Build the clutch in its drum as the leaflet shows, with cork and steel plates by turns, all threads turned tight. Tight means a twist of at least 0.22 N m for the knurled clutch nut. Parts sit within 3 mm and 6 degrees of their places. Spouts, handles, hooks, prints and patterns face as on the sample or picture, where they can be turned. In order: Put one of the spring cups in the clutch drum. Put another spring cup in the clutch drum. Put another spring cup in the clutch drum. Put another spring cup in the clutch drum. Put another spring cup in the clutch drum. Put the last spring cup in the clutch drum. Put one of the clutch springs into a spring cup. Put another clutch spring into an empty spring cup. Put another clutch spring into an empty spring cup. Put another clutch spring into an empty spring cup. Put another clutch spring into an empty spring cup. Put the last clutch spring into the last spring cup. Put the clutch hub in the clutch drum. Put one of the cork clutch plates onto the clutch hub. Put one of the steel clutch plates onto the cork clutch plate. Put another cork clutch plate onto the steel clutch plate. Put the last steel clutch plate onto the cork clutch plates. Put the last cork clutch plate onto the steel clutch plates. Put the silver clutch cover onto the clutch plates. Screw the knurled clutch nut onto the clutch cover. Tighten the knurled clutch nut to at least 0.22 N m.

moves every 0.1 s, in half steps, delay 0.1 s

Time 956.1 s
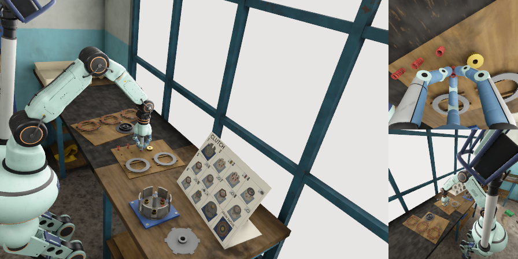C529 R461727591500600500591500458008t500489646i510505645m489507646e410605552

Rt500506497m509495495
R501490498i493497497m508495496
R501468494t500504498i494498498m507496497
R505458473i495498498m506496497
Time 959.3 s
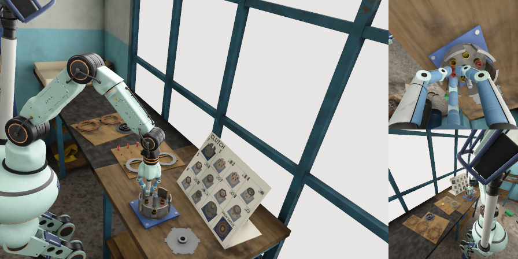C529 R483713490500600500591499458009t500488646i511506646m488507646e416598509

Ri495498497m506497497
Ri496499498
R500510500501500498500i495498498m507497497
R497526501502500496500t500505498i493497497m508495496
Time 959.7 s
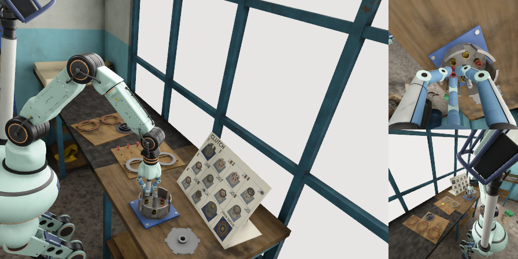C529 R483713490501600500591499458009t500489646i510506646m488507646e416598509

R497534501500500496500i492497496m509495495
R500528500
R500522500501500498500i493497497m508496496
R500516500i494498497
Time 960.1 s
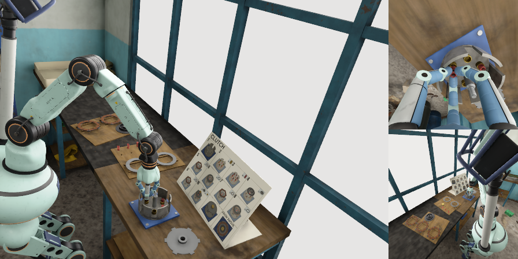C529 R483719490503600500591497458008t500489646i510506646m488507646e418599508

R500514500t499504498i495498497m507496496
R500514500i495498498m507496497
R500512500m506496497
Rm507496497
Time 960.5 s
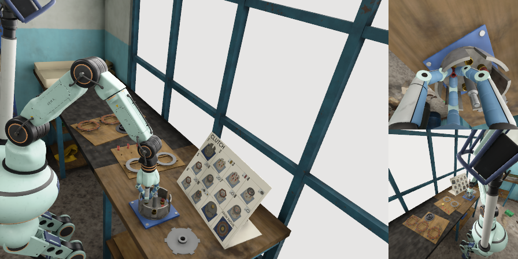C529 R483723490503600501591497458009t500489646i510506646m488507646e420601508

hold
Rt499503499m506496497
Ri496499498m506497497
Rt499502499
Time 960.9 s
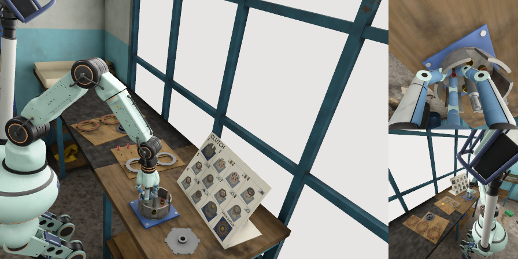C529 R483723490503600501591497458009t500489646i510506646m488507646e420601508

Ri497499499m505498498
Rt500501500i498499500m502499499
Rt500501500i499500500m500499500
Rt500498500i502501500m498501500
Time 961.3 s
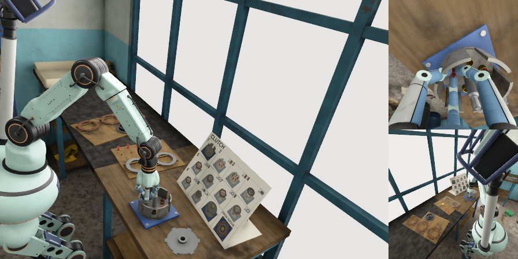C529 R483723490503600501591497458009t500488646i511507647m488507646e420601508

Rt500496500i504502500m496502500
Rt500493500i506503500m495503500
Rm497502500
hold
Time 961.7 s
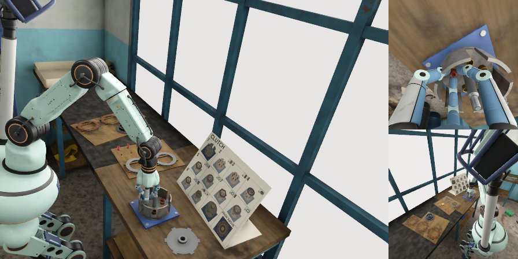C529 R483723490503600501591497458017t500484647i514508647m485509647e420601508

hold
hold
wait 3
R500488500
R500466500
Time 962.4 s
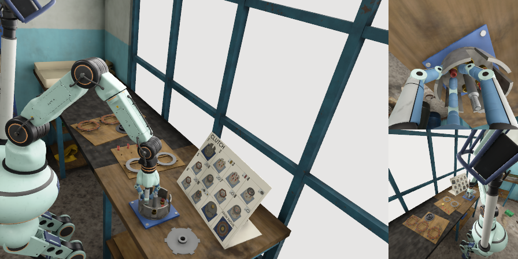C529 R483723490503600501591497458023t500481647i517510647m483510647e420601508

R498440504499500502500
R495416509499498502500
R484418530499496502500
R467442562501492503500
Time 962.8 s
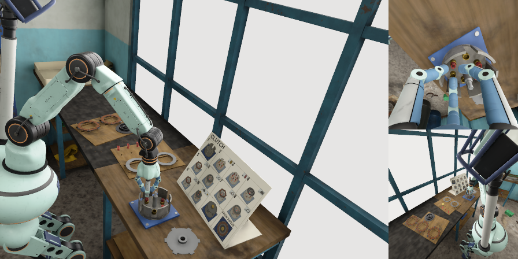C529 R482709491503600500591497459023t500481647i517510647m483510647e411594511

R453470586501488503500
R450496593499486502500
R448510597499486502500
R448514597501484503500
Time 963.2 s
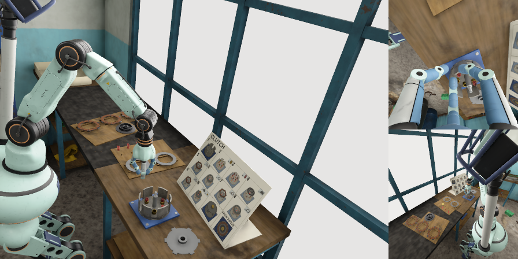C529 R472704510502600499595498468023t500481647i517510647m483510647e401588519

R448514597501484503500
R448514597501484503500
R448512597501482503500
R449512595502482501500
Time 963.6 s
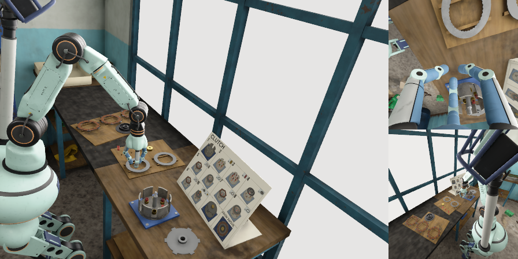C529 R460707531500600499598499480023t500481647i517510647m483510647e395586525

R449514595502482501500
R449514595502482501500
R449514595502484501500
R449512595502484501500
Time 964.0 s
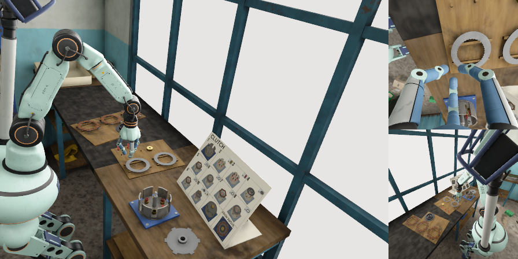C529 R449710553500600499600500493023t500481647i517510647m483510647e392585531

R450512598502484501500
R450514598502486501500
R450516593502488501500
R453518586502488501500
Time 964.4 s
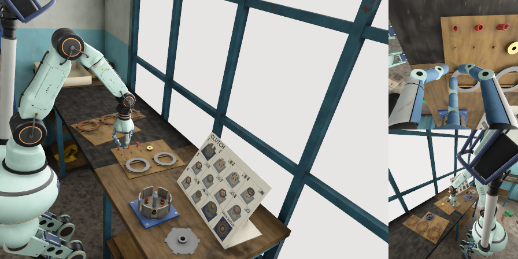C529 R439712572500600499600500503023t500481647i517510647m483510647e391586537

R464520567502492501500
R481526540
R492522519
hold
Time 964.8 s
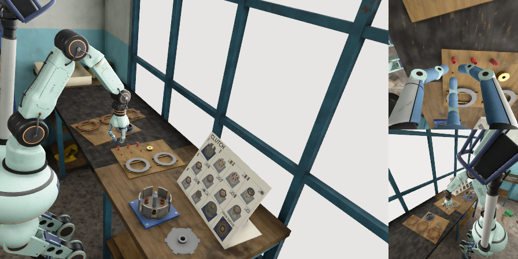C529 R431718587500600499600500509023t500481647i517510647m483510647e392590545

hold
hold
hold
hold
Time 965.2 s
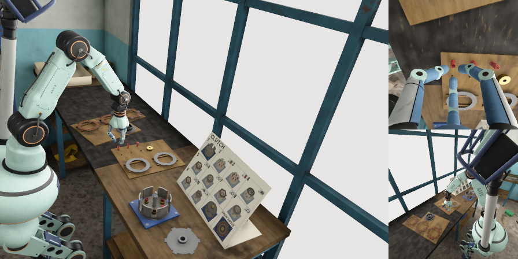C529 R431718587500600500600500509023t500481647i517510647m483510647e392590545

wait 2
R499520502
R499538502
R499540502
R502532501
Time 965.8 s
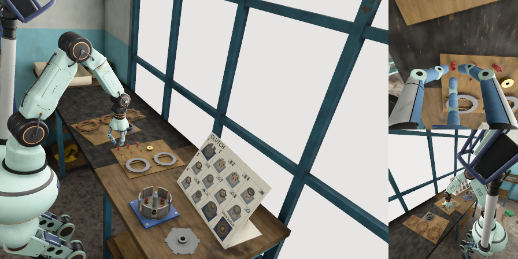C529 R431723587500600500600500509023t500481647i517510647m483510647e395593548

R500518500
hold
hold
hold
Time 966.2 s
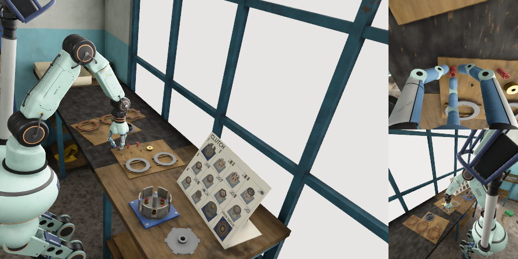C529 R431727587500600500600500509023t500481647i517510647m483510647e396594549

Rt500505500i495497500m504497500
hold
Rt500506500i495497500m504497500
Rt500503499i497498499m503498499
Rt500506497i492495496m508496496
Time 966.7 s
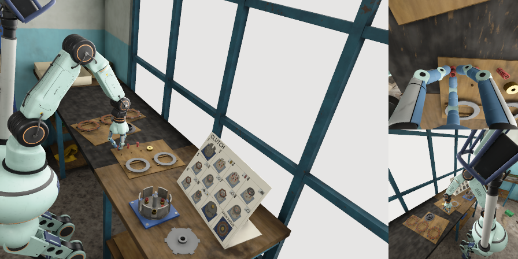C529 R431727587500600500600500509013t500486647i513507647m487507647e396594549

Rt500503499i496498498m504498498
Rt500506497i492496496m507496496
Rt500510495i488493493m512493493
hold
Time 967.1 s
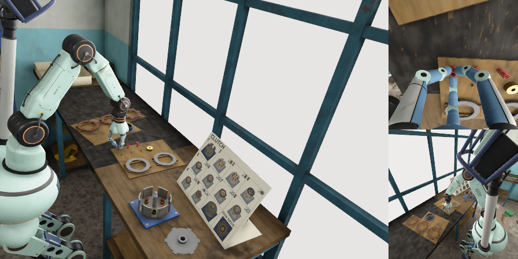C529 R431727587500600500600500509009t500488646i510506646m489506646e396594549

Rt500509496
hold
hold
R501490498t500508496m511493494
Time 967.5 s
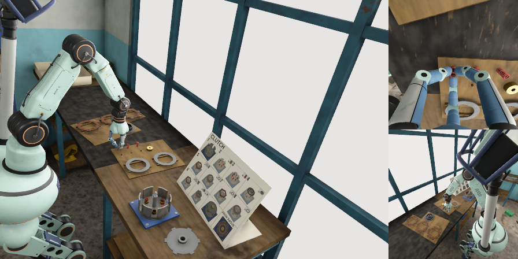C529 R431727587500600500600500509008t500489646i510506646m489506646e396594549

R502470496i490494494m510494494
R514460478500496500500i491494495m510494495
R533462452500494500500t500507497
R547472430500492500500
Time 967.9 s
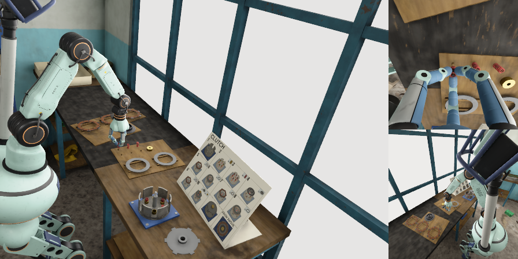C529 R432721585500600500599500510008t500489646i510506646m489506646e394591546

R554482418500488500500i491495495m509494495
R555486414500486500500t500507497i492496496m508495496
R555488414500486500500t500506497i493496496
R557488415498486499500m507496496
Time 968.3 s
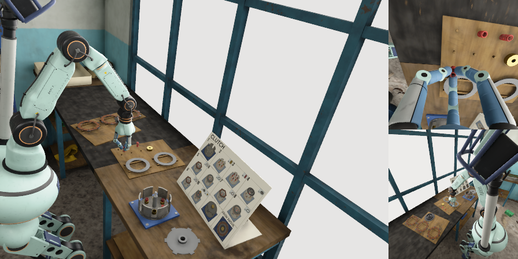C529 R443717568500600501598500518008t500488646i510506646m489506646e395588537

R557488415498484499500t500505498i494496497
R557488415498482499500i495496497m506496497
R557488415498482499500
R555488414498484499500i495497497m506497497
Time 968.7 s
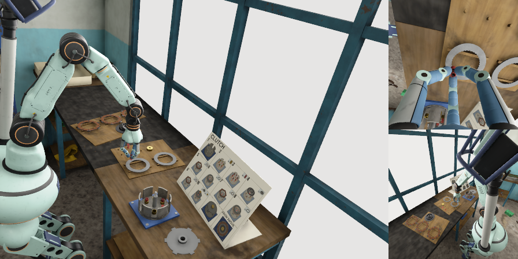C529 R456714549500600501595500530009t500488646i510506646m489506646e398588530

R557488415498484499500t500504498i495498498
R556488417500484500500i496498498m505497498
R556488417500484500500m504497498
R555488414498484499500
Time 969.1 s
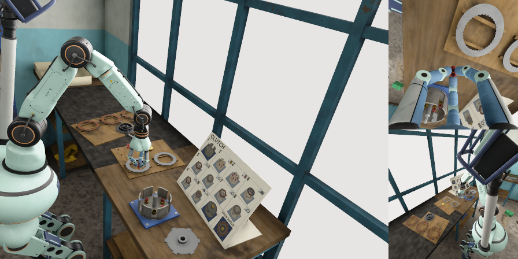C529 R469711528500600501590500543009t500488646i511506646m488506646e405591523

R558488413498484499500
R557488415498486499500
R557490415498488499500
R554498420498490499500
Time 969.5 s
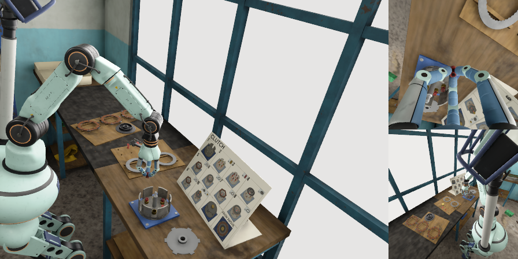C529 R482708509500600501585500553009t500488646i511506646m488506646e413595515

R548510428498492499500
R532520449498494499500
R514530478
R502526496
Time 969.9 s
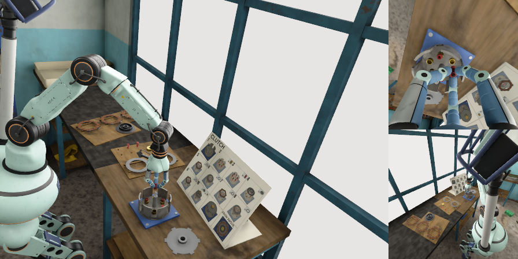C529 R491711495500600500582500558009t500488646i511506646m488506646e420601510

R499514502
hold
hold
hold
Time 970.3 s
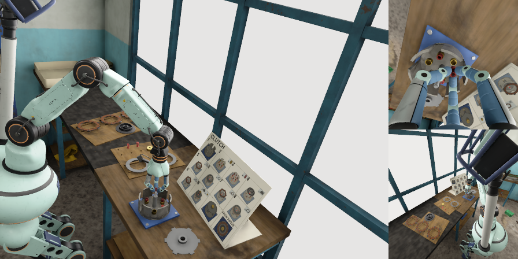C529 R491713495500600500582500558009t500488646i511506646m488506646e420601510

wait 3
R499518502i497497498
R498534504
R499534502
R500524500
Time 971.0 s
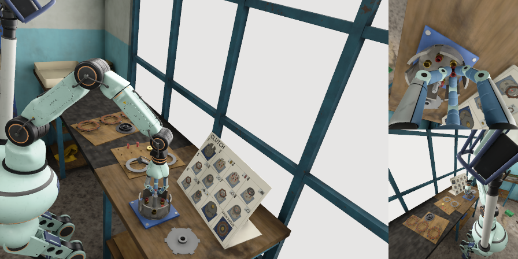C529 R490718496500600500582500558009t500488646i511506646m488506646e422604510

R500518500
R500514500
R500514500
R500514500
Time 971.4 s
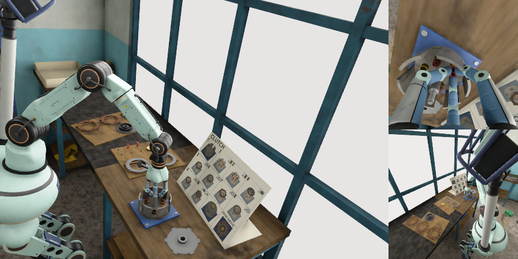C529 R490722495500600500582500558009t500488646i511506646m488506646e424605510

hold
R500502500
hold
hold
Rt500502499i498499499m503498499
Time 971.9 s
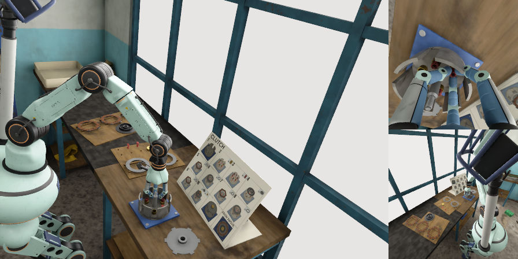C529 R490723495500600500582500558009t500488646i511506646m488506646e425606510

Rt500501500i499500500m501500500
Rt500498500i502501500m498501500
Rt500496500i504502500m496502500
Rt500493500i505503500m495503500
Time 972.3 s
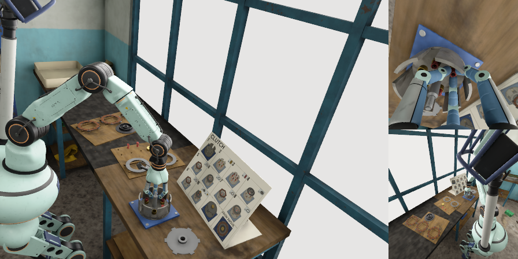C529 R490723495500600500582500558012t500486647i512507646m487507647e424606510

Rt500495500
Rm498501500
Rm499501500
hold
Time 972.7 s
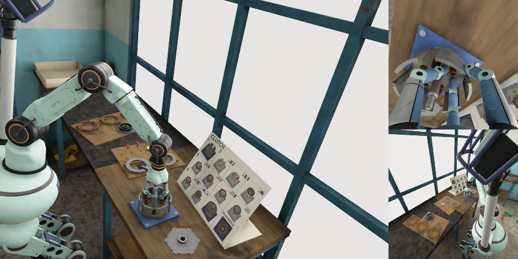C529 R490723496500600500582500558022t500481647i516509647m484509646e424606510

hold
hold
hold
R500488500
R500466500m499501500
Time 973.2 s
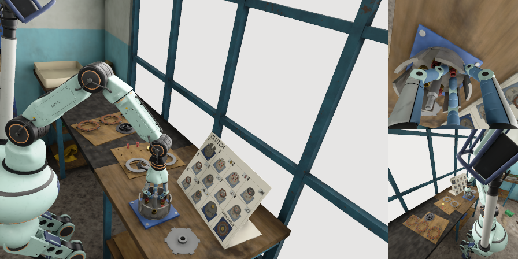C529 R490722496500600500582500558022t500481647i517510647m483510646e424605510

R498440504
R495416509500498500500
R487420529500496500500
R470442564502492501500
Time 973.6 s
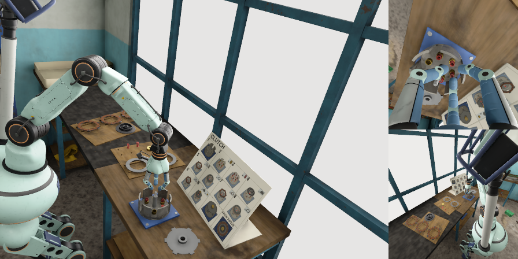C529 R489707498501600500581500559023t500481647i516510647m483510646e416598512

R457472588502488501500m501500500
R452494597500486500500
R452508597500486500500
R451514599501484503500
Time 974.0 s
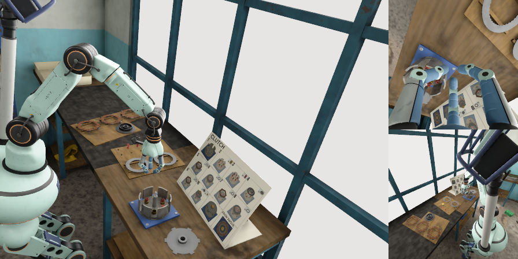C529 R481704516501600500575500566023t500481647i517510647m483510646e409593518

R451514599501484503500
R452514597500484500500
R451514599500482500500
R451514599502482501500
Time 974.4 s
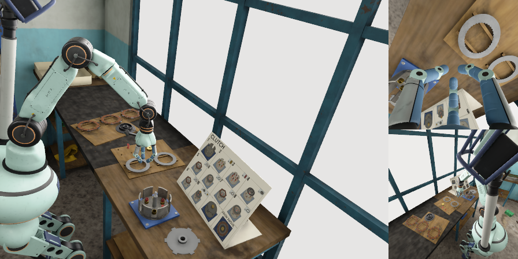C529 R470707538500600499567500574022t500481647i517510647m483510646e403590526

R451514599502482501500
R452514597502482501500
R452514597502482501500
R451514599502484501500
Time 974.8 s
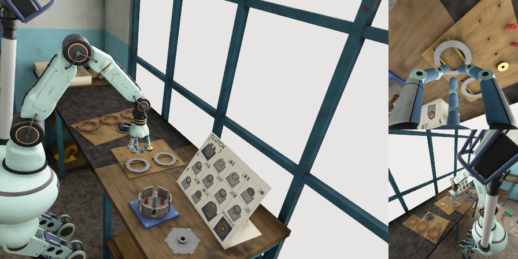C529 R458710563500600499554500584022t500481647i517510647m483510646e399590535

R451514599502486501500
R452514597502486501500
R454514593502486501500
R457516588502488501500
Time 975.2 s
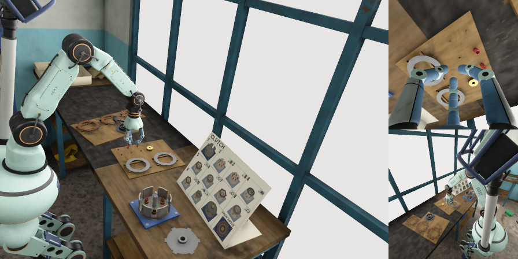C529 R447713584500600499545501589022t500481647i517510647m483510646e397592544

R465522570502492501500
R480526541
R493520517
R498510504
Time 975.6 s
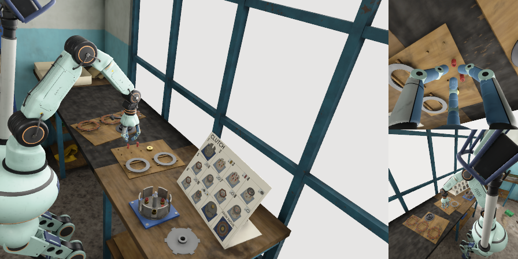C529 R442718594500600500542500591022t500481647i517510647m483510646e398595549

hold
R500500500
hold
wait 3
R498518499
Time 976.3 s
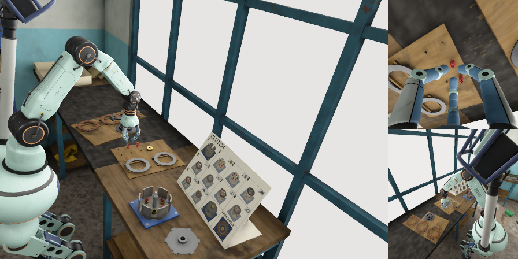C529 R442718595500600500542500591022t500481647i517510647m483510646e398596550

R498536499
R500540500
R500532500
R500518500
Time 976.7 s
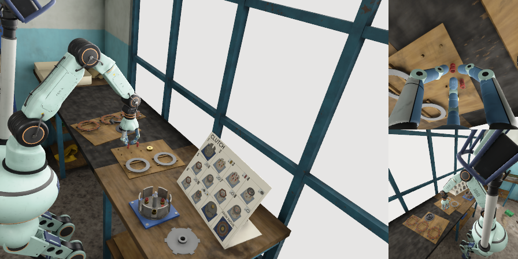C529 R442724595499600500542500591022t500481647i517510647m483510646e401598552

hold
hold
hold
Rt500505500i496497500m504497500
hold
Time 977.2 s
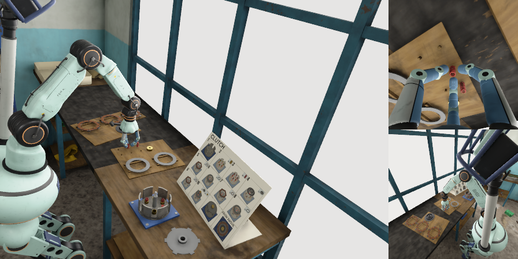C529 R442727595500600500542500591022t500481647i516509647m484510646e402599553

Rt500505500i495497500m504497500
Rt500501499i498499499m502499499
Rt500505498i493496497m506496497
Rt500502499i497499499m503498499
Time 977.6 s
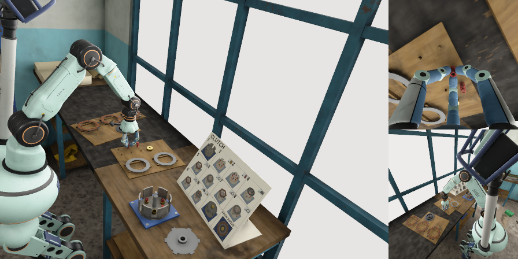C529 R442727595500600500542500591011t500486646i511506646m488507646e402599553

Rt500506498i492496496m507496497
Rt500510495i487493493m513493493
Rt500511495i486492492m514492492
Ri487493492
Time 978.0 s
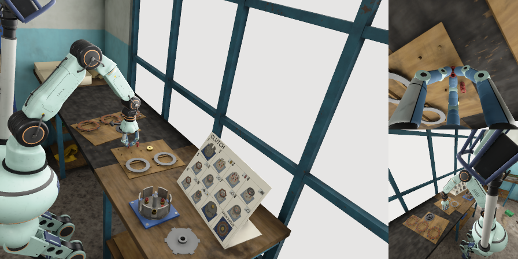C529 R442727595500600500542500591007t500488646i510505645m489506646e402599553

Rt500509495i488494493
Rt500509496m512493493
R501488498t500508496i489494494
R503470495
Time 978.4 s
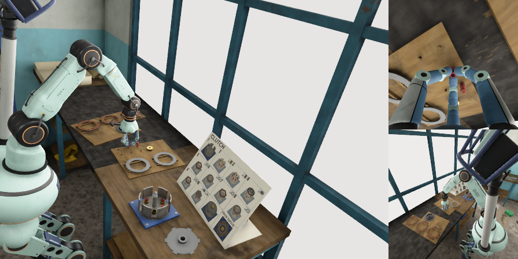C529 R442726594499600500542500591007t500488646i509505645m489506646e401599553

R511460476500498500500i490495494m511494493
R522460446500494500500m511494494
R534468421500492500500t500507496
R539476407500490500500
